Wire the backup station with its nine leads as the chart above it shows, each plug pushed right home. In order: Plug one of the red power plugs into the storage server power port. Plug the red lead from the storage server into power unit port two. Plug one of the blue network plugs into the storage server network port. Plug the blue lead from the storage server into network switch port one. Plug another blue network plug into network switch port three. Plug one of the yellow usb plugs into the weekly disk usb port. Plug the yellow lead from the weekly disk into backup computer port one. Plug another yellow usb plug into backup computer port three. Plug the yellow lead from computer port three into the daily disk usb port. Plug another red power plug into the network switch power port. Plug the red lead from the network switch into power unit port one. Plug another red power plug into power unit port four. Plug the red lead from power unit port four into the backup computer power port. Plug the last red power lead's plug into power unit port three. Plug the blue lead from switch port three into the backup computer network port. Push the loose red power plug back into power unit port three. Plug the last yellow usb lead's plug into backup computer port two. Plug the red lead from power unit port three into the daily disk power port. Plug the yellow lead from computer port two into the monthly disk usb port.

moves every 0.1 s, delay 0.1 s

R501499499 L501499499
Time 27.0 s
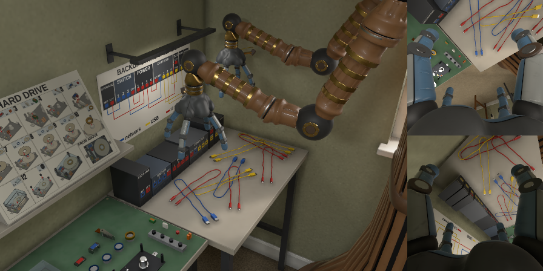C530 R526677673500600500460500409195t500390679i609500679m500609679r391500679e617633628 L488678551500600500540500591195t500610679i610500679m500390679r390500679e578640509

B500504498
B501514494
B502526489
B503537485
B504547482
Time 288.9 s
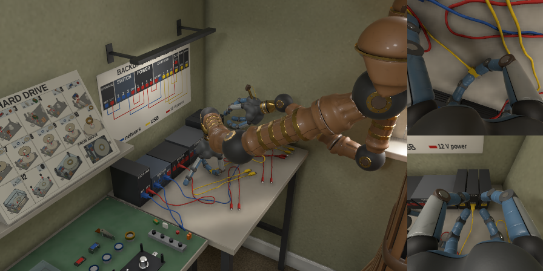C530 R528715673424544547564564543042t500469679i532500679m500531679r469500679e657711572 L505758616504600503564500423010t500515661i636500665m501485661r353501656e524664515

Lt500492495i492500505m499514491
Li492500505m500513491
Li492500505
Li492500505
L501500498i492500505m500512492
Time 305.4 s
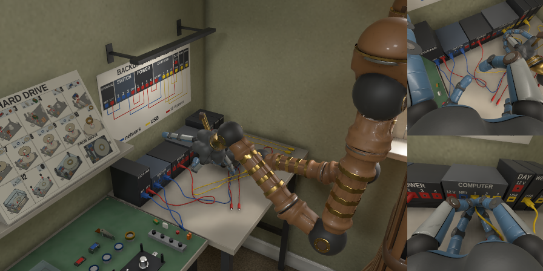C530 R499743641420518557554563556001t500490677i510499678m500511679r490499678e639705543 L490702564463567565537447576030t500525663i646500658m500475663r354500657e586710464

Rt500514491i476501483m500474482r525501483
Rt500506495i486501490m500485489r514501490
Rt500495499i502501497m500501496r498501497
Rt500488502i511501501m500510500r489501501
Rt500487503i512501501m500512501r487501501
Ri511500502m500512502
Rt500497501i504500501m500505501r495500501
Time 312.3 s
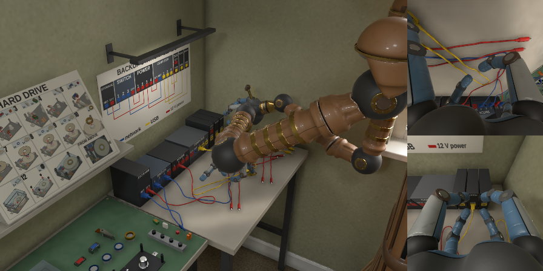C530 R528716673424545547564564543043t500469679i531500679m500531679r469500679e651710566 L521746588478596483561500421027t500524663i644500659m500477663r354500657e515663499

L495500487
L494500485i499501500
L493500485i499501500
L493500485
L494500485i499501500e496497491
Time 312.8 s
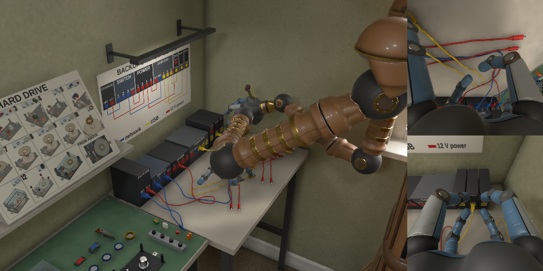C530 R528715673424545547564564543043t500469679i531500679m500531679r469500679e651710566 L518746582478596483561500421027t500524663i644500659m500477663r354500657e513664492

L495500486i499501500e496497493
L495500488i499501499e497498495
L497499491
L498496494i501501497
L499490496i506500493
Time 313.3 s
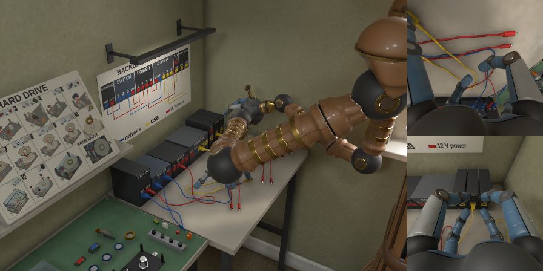C530 R528716673424545547564564543043t500469679i531500679m500531679r469500679e651710566 L515746576478596483561500421027t500524663i643500659m500477663r354500657e512663487

L500482498i505500496
L501477500i504499498
L501475500
L501476500
L501483499e495491503
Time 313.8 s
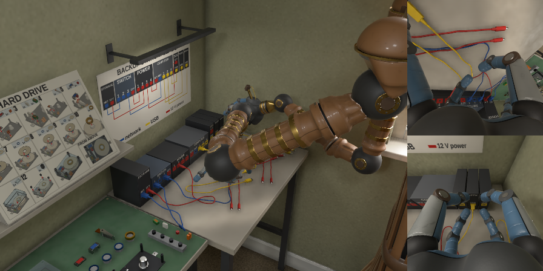C530 R528715673424545547564564543043t500469679i531500679m500531679r469500679e651710566 L515735576477596483561500421027t500524663i647500656m500477663r354500657e509659487

L503491502500500499500
L506497509502500498500
L513502518505501497500
L522507529509502495500
L529510540512502492500e512513512
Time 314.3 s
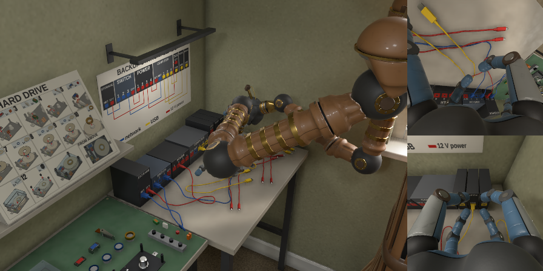C530 R528716673424545547564564543043t500469679i531500679m500531679r469500679e651710566 L519733582481597488561502420027t500524663i646500657m500477663r354500657e511661490

L535512549515503491500e514514514
L536513550516504491500e516516513
L532512545515504492500e516516510
L526509535513503493500e513514507
L517506524509502495500
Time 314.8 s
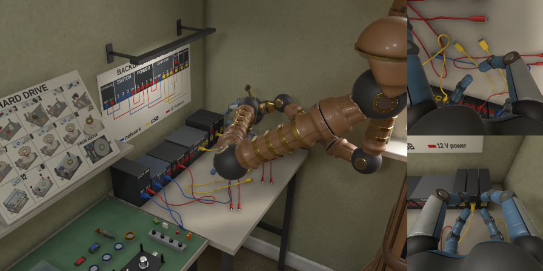C530 R528716673424545547564564543043t500469679i531500679m500531679r469500679e651710566 L537740609497599513557512419026t500524663i646500657m500477663r354500657e519668498

L510503513506502497500
L504500505
L501500500502500500500
hold
hold
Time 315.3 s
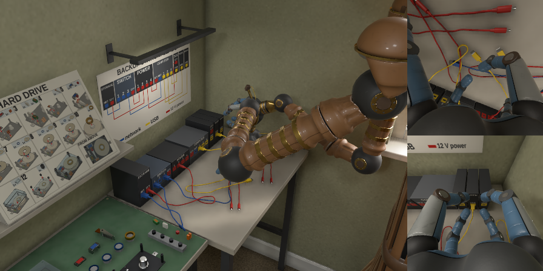C530 R528716673424545547564564543043t500469679i531500679m500531679r469500679e651710566 L541741614501598520556516419026t500524663i646500657m500477663r354500657e520670498

hold
hold
R502499497 L500499498
hold
hold
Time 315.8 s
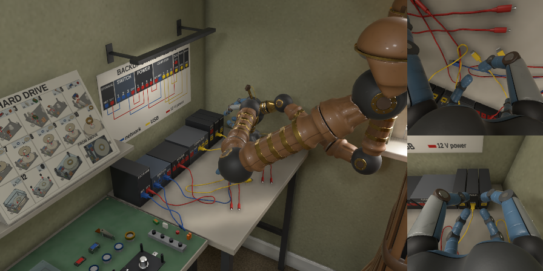C530 R528715673424545547564564543043t500469679i531500679m500531679r469500679e650710565 L541741614501598520556516419026t500524663i646500657m500477663r354500657e520670498

hold
hold
L502503501497500501500
L503508502495500502500
L506514504491501502500
L507519505488501503500
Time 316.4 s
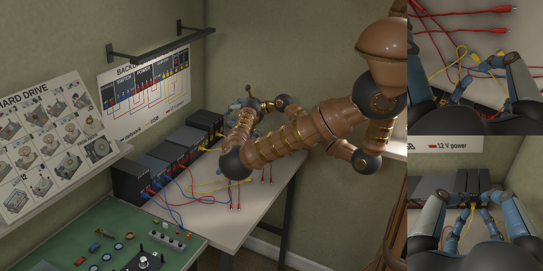C530 R528715673424545547564564543043t500469679i531500679m500531679r469500679e650710565 L542744615499599514556512418026t500524663i646500657m500477663r354500657e522669505

L507522505488501504500
L506523504490501503500e514493533
L504520502494501502500e511496522
L502514500498501501500
L501509498
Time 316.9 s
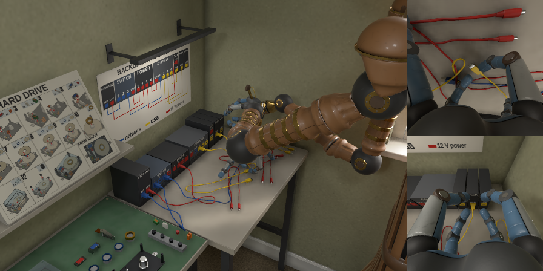C530 R529716673424545547564564543043t500469679i531500679m500531679r469500679e650710565 L545756617495600496554500416026t500524663i647500657m500477663r354500657e528666519

L500506498500500501500t500497500i499500501m500503500
Lt500495500m500505500
hold
Lt500496501m500504501
Lt500496501m500504501
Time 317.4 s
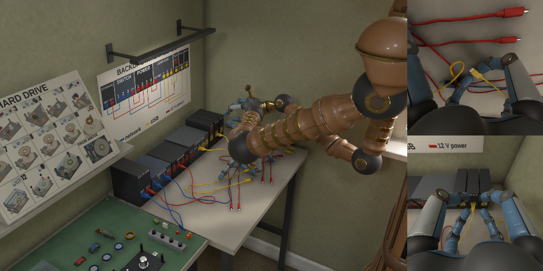C530 R528716673424545547564564543043t500469679i531500679m500531679r469500679e650710565 L544758617495600497553500415016t500518662i648500655m500482662r354500657e529667518

hold
Lt500496498i495500504m500507496r503500502
Lt500491493i493500506m500515489r507500506
Lt500489491m500518486r508500506
Lt500490493i493500506m500516489r508500506
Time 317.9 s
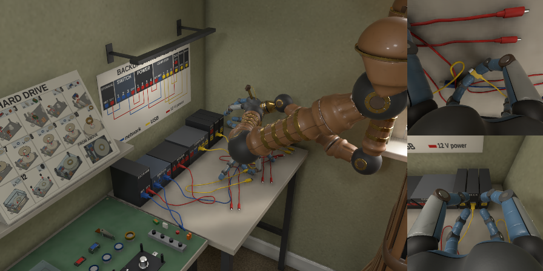C530 R528716673424545547564564543043t500469679i531500679m500531679r469500679e651710565 L545758617496600497553500415010t500515661i648500656m500485661r358500661e529667518

Lt500491494r508500506
Li493500506m500515490r508500505
Lm500514490r508500505
Lt500492494r508500505
Lm500513491r508500505
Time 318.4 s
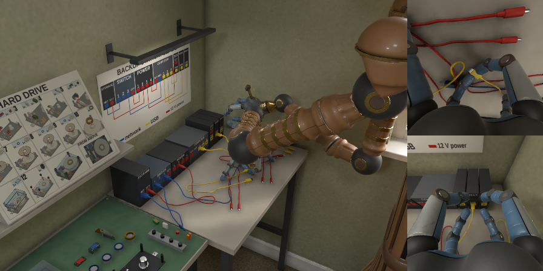C530 R529715673424545547564564543043t500469679i531500679m500531679r469500679e650710565 L545758617496600497553500415010t500515661i647500656m500485661r366500666e529667518

Lt500492495r508500505
L501503498r508500505
L501500498
L500496497r508500505
L499489497i493500506m500512492r508500505
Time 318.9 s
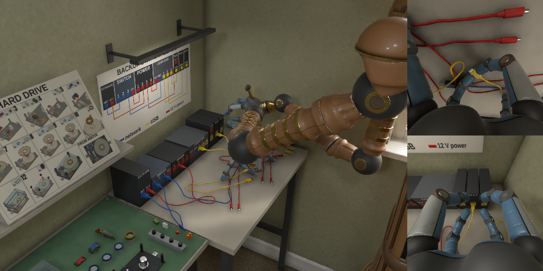C530 R528716673424545547564564543043t500469679i531500679m500531679r469500679e650710565 L545757617495600497553500415010t500515662i646500657m500485662r369500668e528667518

L498482497499499501500t500493495i492500506r508500505
L497478496499497501500i492500506r508500504
L496476496500493500500t500491494i492500506m500514490r507500504e492492499
L494478495500484500500t500487490i492500505m500520484r506500503
L492483493500475500500i492500505m500521483
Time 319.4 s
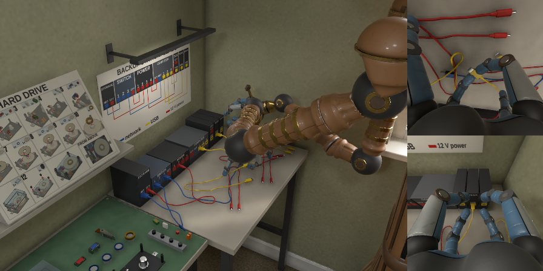C530 R528715673424545547564564543043t500469679i531500679m500531679r469500679e650710565 L543747615495600496561500421010t500515662i635500666m500485662r381500675e525664516

L492490492500467500500t500487490i492500505r503500501
L490494492499461500500i493500504e504508495
L489497491499459498500i493500504e505509494
L489498491499459495500i493500504e506512490
L488499491500459491500e506515486
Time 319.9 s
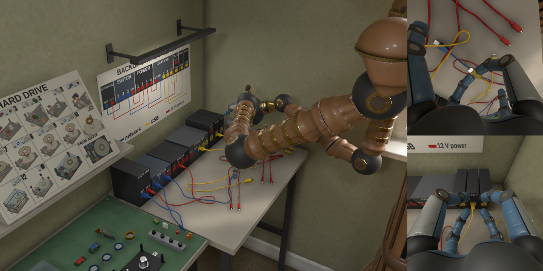C530 R528715673424545547564564543043t500469679i531500679m500531679r469500679e650710565 L537743611502600493598497479010t500514662i624500672m500485662r384500677e527670511

R501499497 L488499491502460488500i494500503e506517480
R501500492497500502500 L488500490504462485500i495500503e508521473
R501501486492499504500 L488500490507463483500e511526466
R500502477486498506500 L488500490511463483500e518532459
R500502469480497509500 L489499490513465483500
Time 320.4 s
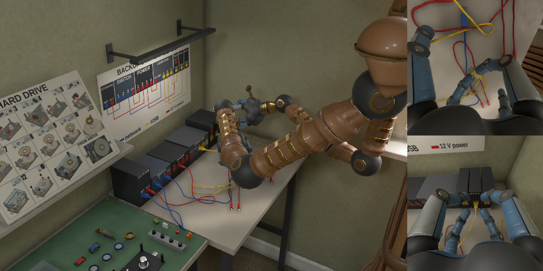C530 R528716669422545543561570538043t500469679i531500679m500531679r469500679e648710559 L531742607529595512581469550009t500514662i617500677m500485662r384500677e533684494

R500503463477496511500 L491498490515467485500
R500505462475496511500 L491498491516469489500
R499505463475496511500 L492497492516472491500
R499504466477496510500 L493496493516475493500
R500505468478496509500 L493495495516477495500
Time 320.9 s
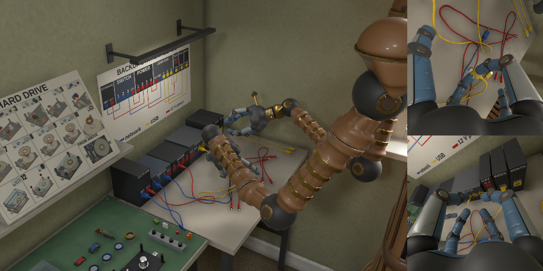C530 R527719648411541517542590504043t500469679i531500679m500531679r469500679e642706546 L525740604530576557530435570009t500514662i616500677m500485662r384500677e562704475

R500506466477496510500e489493482 L492493495519480495500
R499506463476496511500 L489490494524483496500
R499506462475496511500 L486488493527487497500
R499507462475495511500 L483487492528493497500
R498506464476496511500 L479486493529496498500
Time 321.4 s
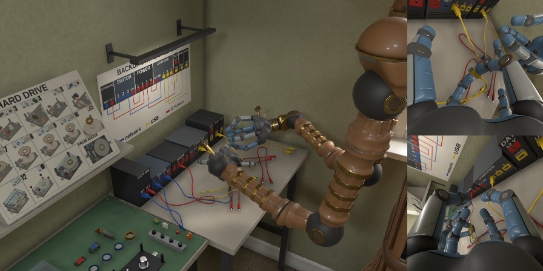C530 R527721627403525496525590465043t500469679i531500679m500531679r469500679e637702534 L518734602513541590502409541009t500514662i616500677m500485662r384500677e590711473

R498506465477496511500 L476485493527498499500
R499506465477496510500e490492486 L474485492523499500500
R500505472482496508500e491493489 L478486494517500500500
R500503481488497506500 L484489496509500501500
R501501490493498503500 L492493498503500501500
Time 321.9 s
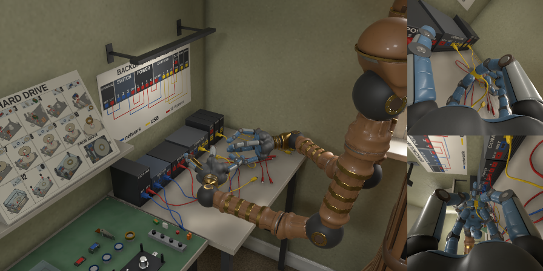C530 R525724609401503484513573433043t500469679i531500679m500531679r469500679e632697526 L504725598511502599499400502009t500514662i616500677m500485662r384500677e582710471

hold
hold
R501500501
hold
hold
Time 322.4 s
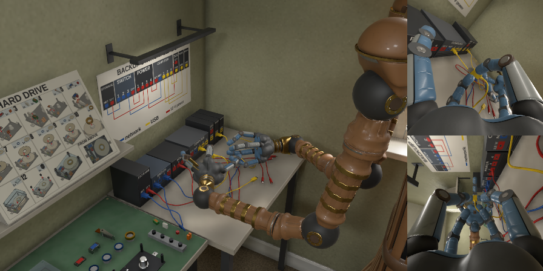C530 R525724607401500483512571430043t500469679i531500679m500531679r469500679e632697526 L503724598510501599500400501009t500514662i616500677m500485662r384500677e582709470

hold
R501500501 L502499501
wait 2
R501499500
hold
R500499499t500504500i496500500m500495500r504500500
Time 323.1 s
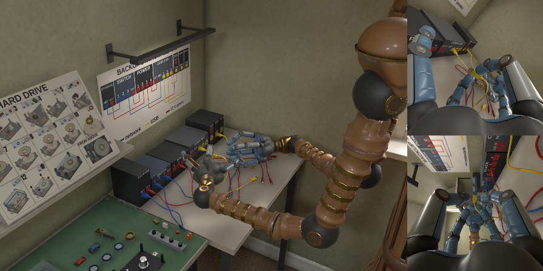C530 R525724608401500483512571430043t500469679i531500679m500531679r469500679e632697526 L503724598511501599500400501009t500514662i616500677m500485662r384500677e582709470

R498499496500501500500t500506500i495500500m500494500r505500500
R495499491i495500500r505500500
R491498486500501501500t500505500i495500500m500495500r505500500
R486498483500502501500t500503499i496500498m500495498r504500498
R481499483500502500500t500501500i499500500m500499500r501500500
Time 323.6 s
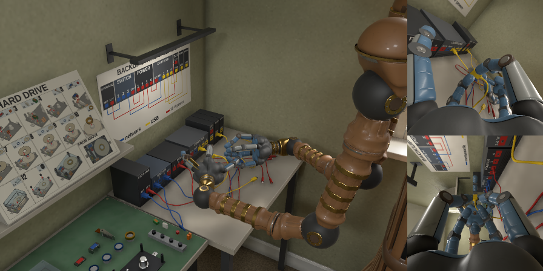C530 R521724602401500485510571430028t500476679i525500679m500524679r475500679e631695521 L503724598511501599500400501009t500514662i616500677m500485662r384500677e582709470

R479499485t500503498i496500498m500496498r504500498
R482499489t500507497i491500496m500491496r509500496e492494496
R487499493t500501500i499500500m500500501r501500500
R492499497t500501500i498500499m500498499r502500499
R497499499t500496502i505500503m500505502r496500503
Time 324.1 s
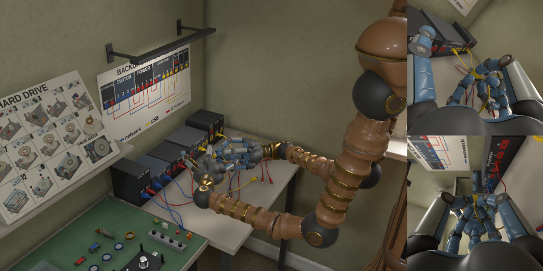C530 R511724597401500486510571430021t500480678i520500677m500520678r480500677e628692519 L503724598511501599500400501009t500514662i616500677m500485662r384500677e582709470

R500499500i503500502m500503501
Rt500499501m500502502r497500502
Rt500504501i497500501m500497501r504500501
Ri496500500
Rt500505500i495500500m500495500r505500500
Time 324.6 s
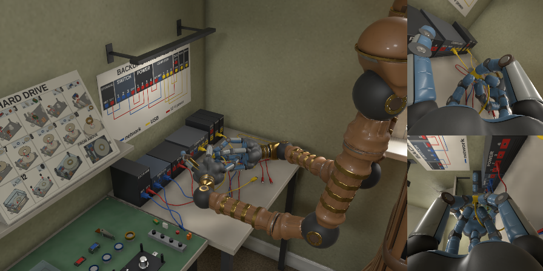C530 R511724597401500486510571430020t500481679i521500679m500520679r480500679e628692519 L503724598511501599500400501009t500514662i616500677m500485662r384500677e582709470

Rt500506500i494500500m500495500r506500500
Rt500506500i495500500m500495500r506500500
Rt500506500i494500500m500494500r506500500
Rt500500499i494500499m500494499r507500499
Ri499500499m500494499r507500499
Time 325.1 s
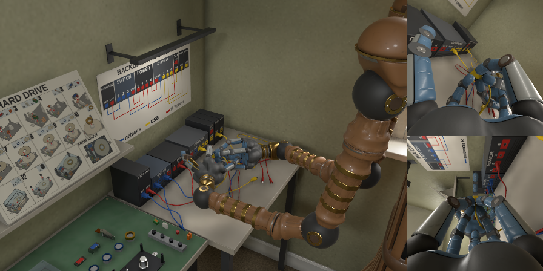C530 R511724597401500486510571430008t500487680i514500680m500514680r487500680e628692519 L503724598510501599500400501009t500514662i616500677m500485662r384500677e582709470

Rm500499499r507500499
Rt500507497i491500495m500492495r508500495
Rt500510496i488500494m500489493r510500492
Rt500510496i487500494m500488493r511500492
Rt500508496i488501494m500487493r512500492
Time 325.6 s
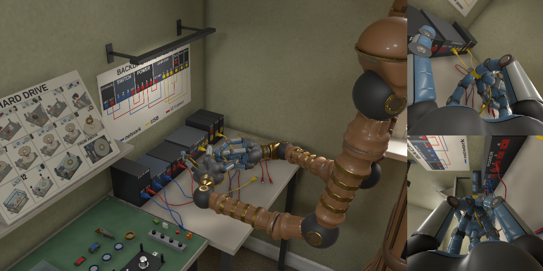C530 R511724597401500486510571430002t500490678i512499678m500512679r489499679e628692519 L503724598510501599500400501009t500514662i616500677m500485662r384500677e582709470

Rt500507496i487501493m500487492r513501492
Rt500508496i486501492m500486492r514501492
Rt500509495i485501491m500485491r516501491
Ri484501491m500483490r517501490
Rt500510494i483500490m500482489r518500489
Ri481500489m500481489r519500488
Rt500512493i480500488m500480488r520500487
Rt500512492i479500487m500479486r521501486
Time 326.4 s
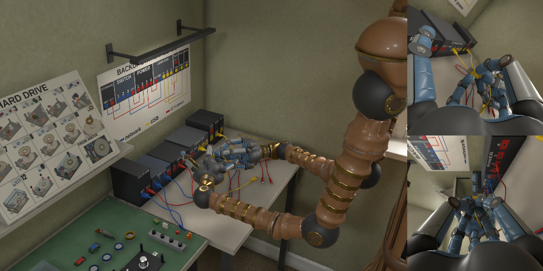C530 R511724597401500486510571430001t500490678i511499678m500511679r490499679e628692519 L503724598510501599500400501009t500514662i616500677m501485662r384500677e582709470

Rt500513491i478501485m500478485r522501485
Rt500514491i477501485m500477485r523501484
Rt500515491i476501484m500476484r524501484
Rt500516490i475501483m500475483r525501483 Lt500488490m499519485
Rr526501482 Lt500494496m499509494
Lt500501500m500501500
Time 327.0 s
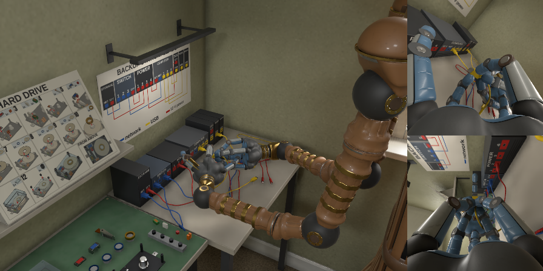C530 R511724597401500486510571430001t500490678i511499678m500511678r490499679e628692519 L503724598510501599500400501010t500515662i616500677m501485662r384500677e582709470

Lm500499500
Lt500502500m500498500
Lt500502499m500497500
Lt500504500i502500499m500496500r498500499
Lt500508500i515500492m500492500r486500493
